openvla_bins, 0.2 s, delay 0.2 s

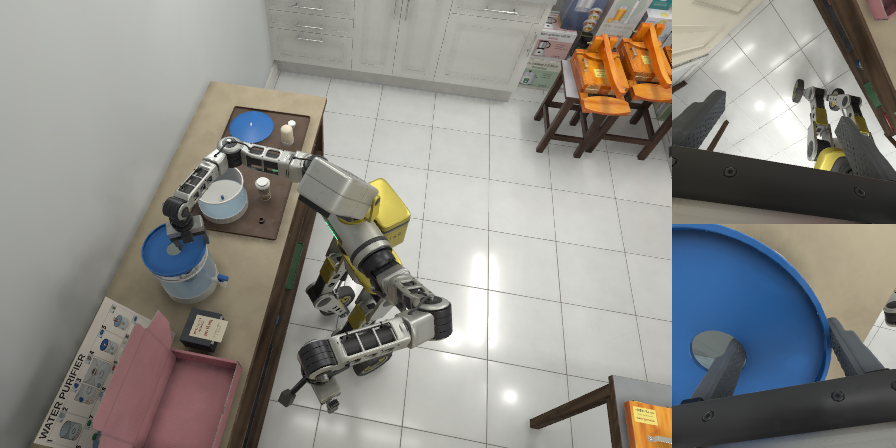R -482 65 1541, -1 53 85, 96 -24 16, 79. L -38 370 1047, -1 53 85, -49 -74 46, 110. Base. Camera 1591, 1 -53 -85

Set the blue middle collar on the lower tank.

126 131 132 129 128 128 161 128 128 128 128 128 128 255 128 128 128
